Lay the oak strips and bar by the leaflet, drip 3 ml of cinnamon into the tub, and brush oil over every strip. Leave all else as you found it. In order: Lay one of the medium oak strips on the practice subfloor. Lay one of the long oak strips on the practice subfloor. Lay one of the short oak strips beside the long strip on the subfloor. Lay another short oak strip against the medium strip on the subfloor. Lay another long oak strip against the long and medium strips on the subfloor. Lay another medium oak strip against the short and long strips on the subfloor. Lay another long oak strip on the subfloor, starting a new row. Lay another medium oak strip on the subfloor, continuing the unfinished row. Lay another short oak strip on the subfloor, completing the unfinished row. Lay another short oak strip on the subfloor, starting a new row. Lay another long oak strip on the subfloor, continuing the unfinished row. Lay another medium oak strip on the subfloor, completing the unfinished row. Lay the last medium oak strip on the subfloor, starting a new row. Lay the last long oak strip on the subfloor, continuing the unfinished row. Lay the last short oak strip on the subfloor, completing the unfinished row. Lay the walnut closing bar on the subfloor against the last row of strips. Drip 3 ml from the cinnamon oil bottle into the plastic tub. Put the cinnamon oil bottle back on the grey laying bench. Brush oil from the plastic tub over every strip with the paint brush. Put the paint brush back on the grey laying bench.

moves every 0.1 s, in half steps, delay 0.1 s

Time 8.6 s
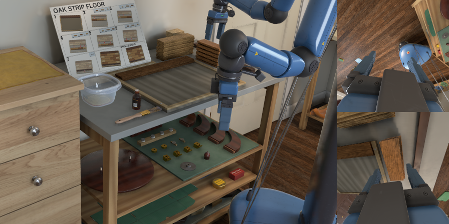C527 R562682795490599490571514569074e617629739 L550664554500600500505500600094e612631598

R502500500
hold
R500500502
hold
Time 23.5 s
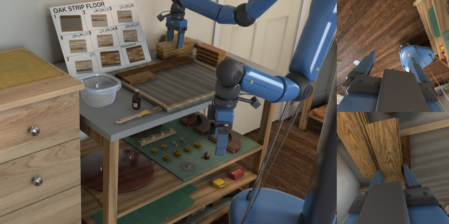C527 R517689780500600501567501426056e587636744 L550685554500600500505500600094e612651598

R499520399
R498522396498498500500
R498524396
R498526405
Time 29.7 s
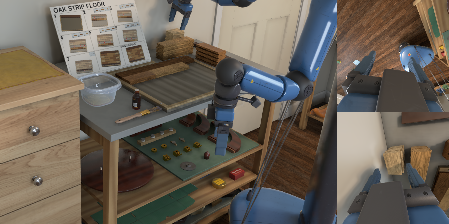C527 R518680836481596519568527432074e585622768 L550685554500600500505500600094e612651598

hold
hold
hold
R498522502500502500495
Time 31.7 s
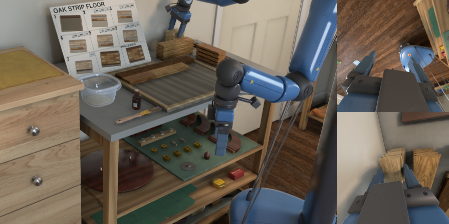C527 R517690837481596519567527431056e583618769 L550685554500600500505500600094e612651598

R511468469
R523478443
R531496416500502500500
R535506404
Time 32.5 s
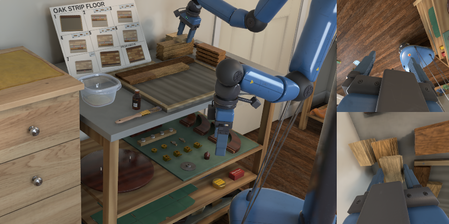C527 R529688807481596520566528430056e600642746 L550685554500600500505500600094e612651598

R535518406498502498500
R534520408
R534522408
R534524408500502500500
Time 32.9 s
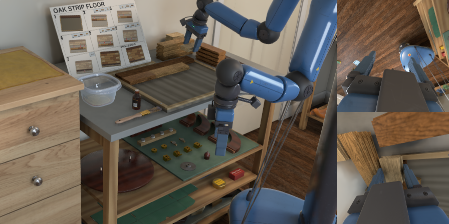C527 R537692786482596520566527430056e612650733 L550685554500600500505500600094e612651598

R531524416
R524526439
R514526464
R507520483498500500460
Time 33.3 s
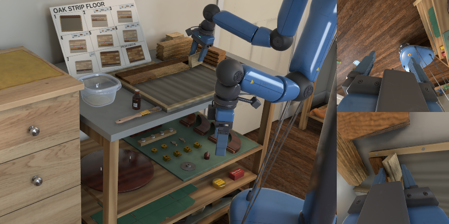C527 R543697770482596521565528429046e623653723 L550685554500600500505500600094e612651598

R501510494500500500460
R500502498500500500460
hold
R500500500500500500460
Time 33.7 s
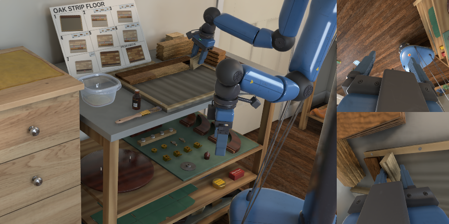C527 R543699769482596521565528429033e625653722 L550685554500600500505500600094e612651598

hold
R500500500
hold
hold
hold
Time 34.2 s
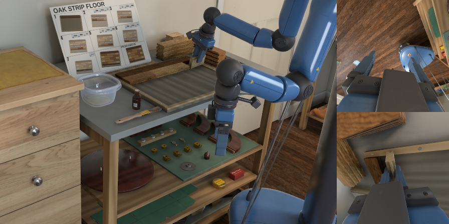C527 R543699769482596521565528429018e625653722 L550685554500600500505500600094e612651598

hold
R503486492502500502500
R509474483503498507500
R518482464505496517500
R525496445507496523500
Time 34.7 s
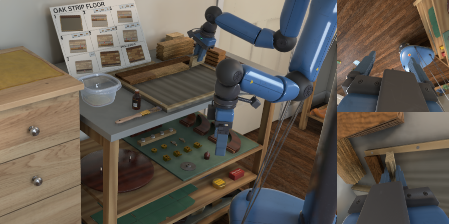C527 R544697767479595522565530430018e628653721 L550685554500600500505500600094e612651598

R527504439508494526500
R524508447507494523500
R515518468504498515500
R504526488501500506526
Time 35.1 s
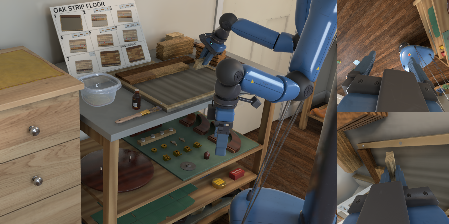C527 R549697755462589526561545434018e646653713 L550685554500600500505500600094e612651598

R498518498
hold
hold
hold
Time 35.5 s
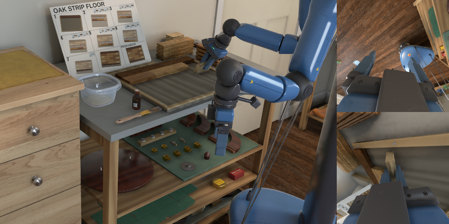C527 R550701753460588526559547434018e649652713 L550685554500600500505500600094e612651598

R502500500
hold
R500506502495500491500
R500512502491502480500
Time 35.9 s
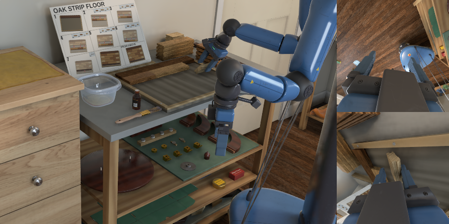C527 R550701753460588526559547434044e649652713 L550685554500600500505500600094e612651598

R500516502490504474500
R502516502488504472500
R502512502488504476500
R502508502491504480532
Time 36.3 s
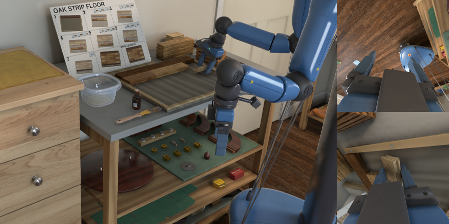C527 R550704754477595520565530430044e639653716 L550685554500600500505500600094e612651598

R502508500494502487500
hold
hold
hold
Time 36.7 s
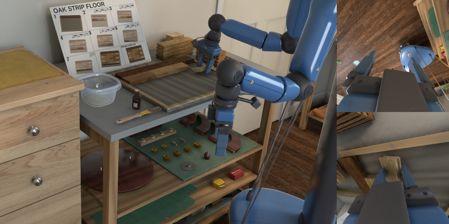C527 R550704754485598516566522428045e633654718 L550685554500600500505500600094e612651598

hold
hold
hold
hold
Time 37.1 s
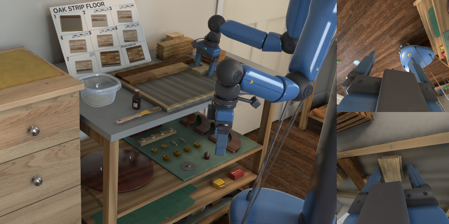C527 R550705754486598515566521428076e633654718 L550685554500600500505500600094e612651598

R505500495498500498500
R510502489496500497500
R512504488496500497500
R512502488495500495500
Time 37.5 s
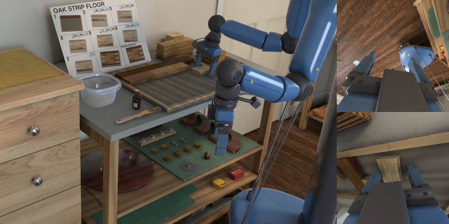C527 R551706753487598514566519427076e634654718 L550685554500600500505500600094e612651598

R512502488495500495500
R510502489496500497500
R507502491498500498500
hold
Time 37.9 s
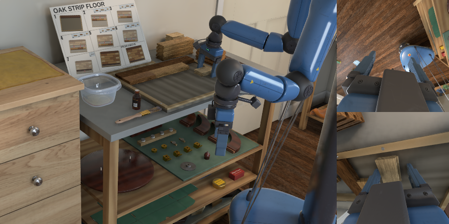C527 R554706750490599511567515427076e635654718 L550685554500600500505500600094e612651598

hold
hold
R493502507
R488502512500500500460
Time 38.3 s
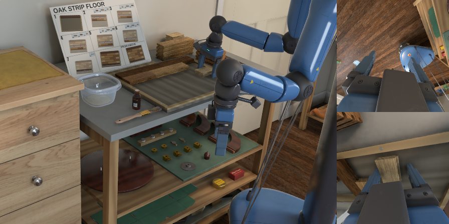C527 R554706750491599511567514427076e635654718 L550685554500600500505500600094e612651598

R490502511500502500460
R495502505500502500460
R498502502500500500460
R500500500500500500460
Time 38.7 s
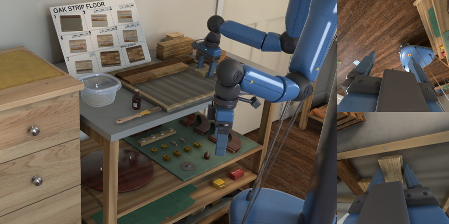C527 R552707752491599510566514426057e633654718 L550685554500600500505500600094e612651598

R502500500500500500490
R502500500500500500490
R500500500500500500490
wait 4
R494476511
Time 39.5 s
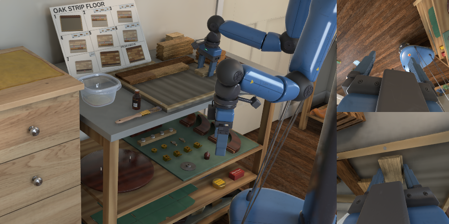C527 R552707752491599510566514426056e633654718 L550685554500600500505500600094e612651598

R486454526
R472458552
R463474571500498500500
R468494562
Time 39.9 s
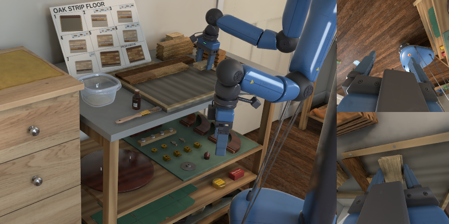C527 R549700758491599510566514426056e627653721 L550685554500600500505500600094e612651598

R480510539
R491510521
R497502508
hold
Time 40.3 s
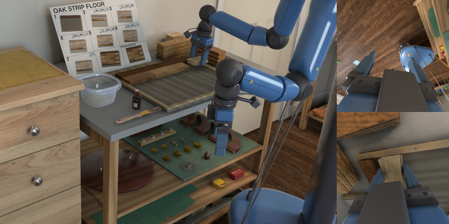C527 R544701768491599510567513427056e620652725 L550685554500600500505500600094e612651598

R500500500
hold
hold
hold
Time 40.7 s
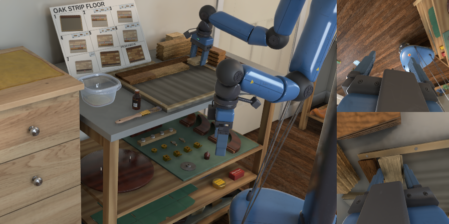C527 R544701768491599510567514427056e620652725 L550685554500600500505500600094e612651598

hold
R500510498
R498520498
R493516495
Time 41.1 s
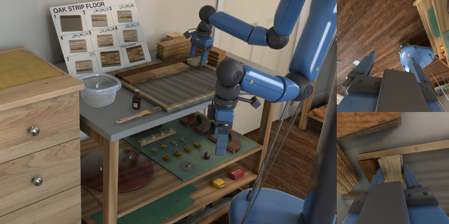C527 R544702768491599510567514427056e620652725 L550685554500600500505500600094e612651598

R491506493
R495506495
R498510498
R502512500
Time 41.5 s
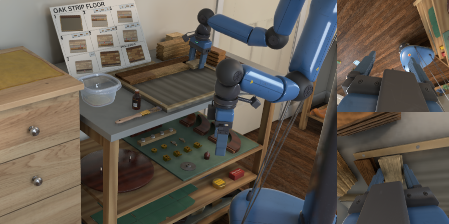C527 R542704767491599510567514427056e619652725 L550685554500600500505500600094e612651598

R502510500500500500510
R502506500500500500505
hold
hold
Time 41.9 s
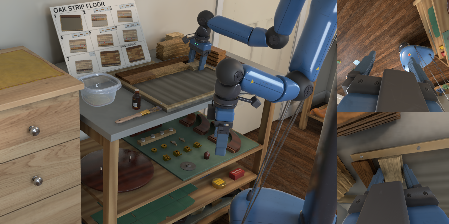C527 R542707767491599510567514427056e619652725 L550685554500600500505500600094e612651598

R500498500502500502500
R500492502513500510500
R499486506520500517500
R495490509514500514500
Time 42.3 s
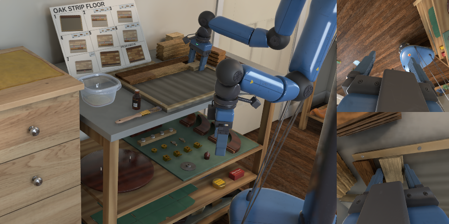C527 R542706767487598514566519428061e622653724 L550685554500600500505500600094e612651598

R488496512
R483498518
R483500520
R485502518
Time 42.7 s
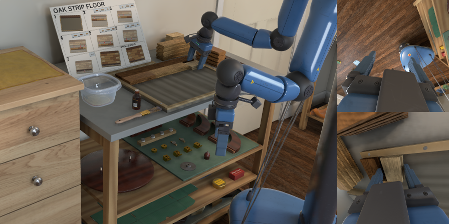C527 R540704770481596520565528429061e623653723 L550685554500600500505500600094e612651598

R488498514
hold
R497498504
hold
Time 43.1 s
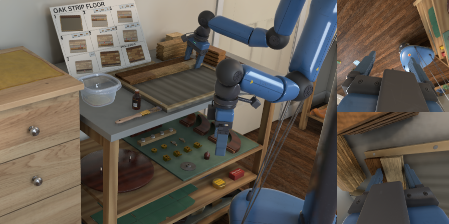C527 R538705772482596520565527429062e620652725 L550685554500600500505500600094e612651598

hold
R503498496
R507496491
R510492489
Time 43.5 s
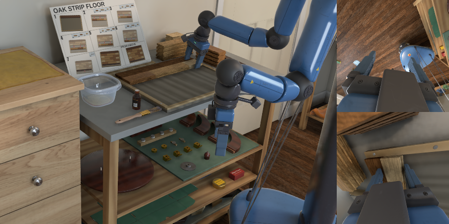C527 R538705772482596520565527429061e620652725 L550685554500600500505500600094e612651598

R507484495500500500506
R498468512
R489458533
R481454556498500498500
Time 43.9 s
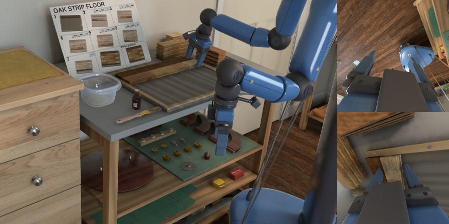C527 R539701772481596520565528429061e621653725 L550685554500600500505500600094e612651598

R476452575
R473452583498498498500
R473454585496498497500
R473456585496498497500
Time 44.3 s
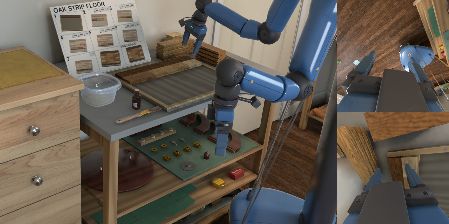C527 R534690787482597519566526429067e610649733 L550685554500600500505500600094e612651598

R473458585498498498500
R473464587
R470468589498500498500
R470472591498498498500
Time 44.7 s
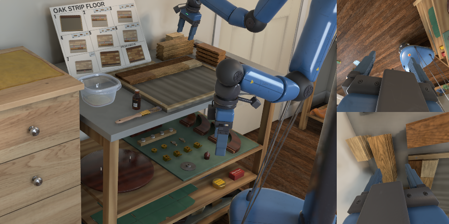C527 R527681806484597517567523429067e598641747 L550685554500600500505500600094e612651598

R472476593498498498500
R472480593498500498500
R472484589498500498500
R478500565
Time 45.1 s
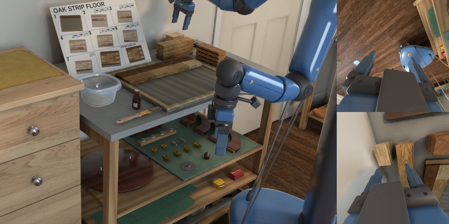C527 R521676827486598514568520429067e586626763 L550685554500600500505500600094e612651598

R486514538500498500500
R495514517
hold
hold
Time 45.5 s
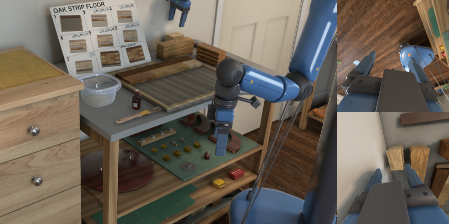C527 R517678837487598513569518430067e581613772 L550685554500600500505500600094e612651598

hold
R500502500 L500500500
R498512500e500510500 L500510500e500510500
R500524500e500526500 L500524500e500526500
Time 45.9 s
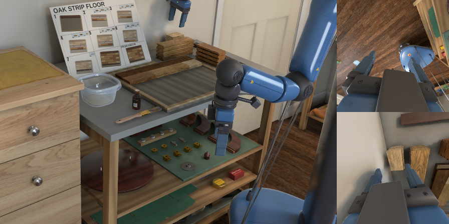C527 R518678837487598513569519430067e581613772 L550685554500600500505500600094e612651598

R500534498e500538498 L500534500e500536500
R500532500e500536500 L500532500e500534500
R500520500e500522500 L500520500e500522500
hold
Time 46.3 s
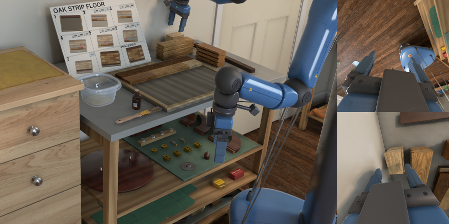C527 R517685837487598513569519430067e581620772 L550692554500600500505500600094e612658598

hold
hold
hold
hold
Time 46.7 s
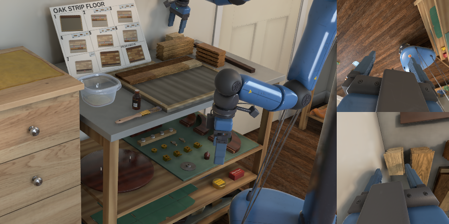C527 R517685837487598514569519430067e581621772 L550692554500600500505500600094e612659598

R500522500
R502544500500498500497
R502546500
R500534500
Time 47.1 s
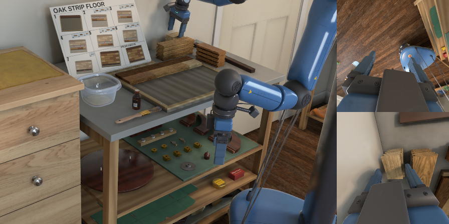C527 R518692837487598513570519431067e580620773 L550692554500600500505500600094e612659598

R500518500
hold
hold
R500500500500500500460
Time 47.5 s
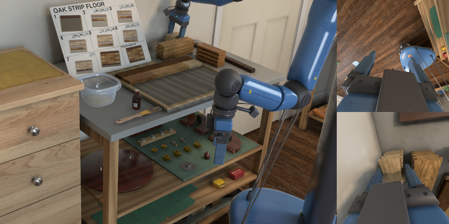C527 R518695837487598513570519431064e580618774 L550692554500600500505500600094e612659598

R500500500500500500460
R500500500500500500490
R500500500500500500490
R500500500500500500490
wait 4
R499470494
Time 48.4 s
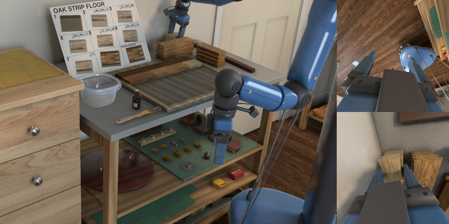C527 R518695837487598513570519431056e579617774 L550692554500600500505500600094e612659598

R499444480
R499458443
R496484406
R495498388500502500500
